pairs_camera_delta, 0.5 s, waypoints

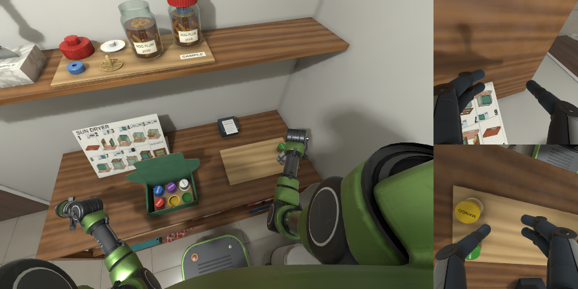R 376 79 941, -11 61 78, -83 38 -42, 49, tips 0 -33 145, 12 32 146, -12 33 146. L -632 272 781, -45 17 88, -89 -1 -46, 66, tips 0 42 145, 12 -41 147, -12 -41 147. Base. Camera 939, 0 -56 -83

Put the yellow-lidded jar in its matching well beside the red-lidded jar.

R: position x=+71 y=-20 z=+13 rotation rx=+0.1 ry=+1.9 rz=+2.0 grip=-1 index index_x=+0 index_y=+0 index_z=+0 middle middle_x=+0 middle_y=-1 middle_z=+0 | L: position x=+0 y=+0 z=+0 grip=+1 thumb thumb_x=+0 thumb_y=+0 thumb_z=+0 index index_x=+0 index_y=+0 index_z=+0 middle middle_x=+0 middle_y=+0 middle_z=+0 | base forward=+0 left=+0 turn_left=+0.0
